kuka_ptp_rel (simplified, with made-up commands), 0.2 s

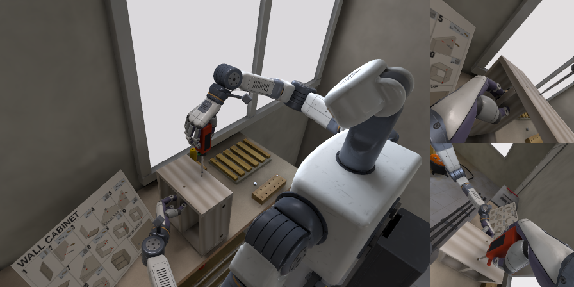R joints 82 23 -65 97 98 -74 -17, 481 51 424, 0 6 -100, 0 100 6, 36, tips 14 18 124, 21 68 126, 4 70 125, -13 62 122, -28 63 109. L joints -2 38 -17 100 118 -33 -3, 486 140 191, 0 -99 -17, -100 1 -1, 10, tips 15 -33 124, 24 -58 126, 6 -58 125, -10 -43 56, -22 -42 51. Torso joints 920. Base. Camera -71 545 1031, 54 -55 -64, -69 -73 4

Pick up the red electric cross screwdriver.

R: GRIP(20.9)
L: GRIP(0.0)
